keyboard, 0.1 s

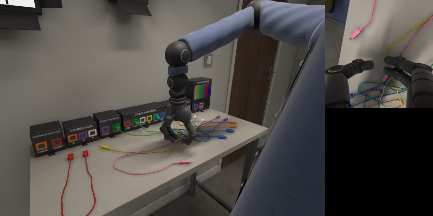R 70 379 660, 5 100 8, -82 0 57, 22, tips 0 -23 158, 15 21 160, -15 22 160. Base. Camera 423, 0 33 95, 100 0 0

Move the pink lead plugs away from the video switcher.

> d6 w19 e3
